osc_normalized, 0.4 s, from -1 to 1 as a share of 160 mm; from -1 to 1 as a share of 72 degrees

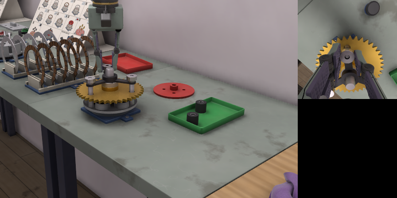R 558 -244 112, 0 0 -100, 66 -75 0, 24. Base. Camera -193 -908 417, 76 53 -38, 58 -81 1

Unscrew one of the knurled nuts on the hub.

[0.000, 0.000, 0.000, 0.000, 0.000, 0.709, 0.79, 0.000, 0.000, 0.000]
